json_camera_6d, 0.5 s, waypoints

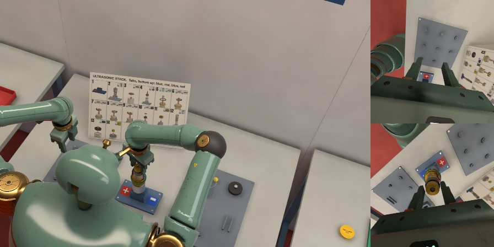R -170 159 1645, -8 61 79, -75 -56 36, 40. L -438 76 1688, -7 60 79, 35 -73 59, 50. Base. Camera 1641, 7 -60 -79
{"right": {"position": [-0.170, 0.159, 1.645], "rotation": [-0.662, 0.563, -0.495, -0.746, -0.561, 0.359], "gripper": 0.040}, "left": {"position": [-0.438, 0.076, 1.688], "rotation": [-0.934, -0.319, 0.160, 0.350, -0.730, 0.587], "gripper": 0.050}, "base": [0.000, 0.000, 0.000]}

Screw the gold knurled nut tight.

{"right": {"position": [-0.171, 0.158, 1.646], "rotation": [0.371, 0.755, -0.540, -0.926, 0.255, -0.279], "gripper": 0.040}, "left": {"position": [-0.438, 0.076, 1.688], "rotation": [-0.934, -0.319, 0.160, 0.350, -0.730, 0.587], "gripper": 0.050}, "base": [0.000, 0.000, -0.001]}
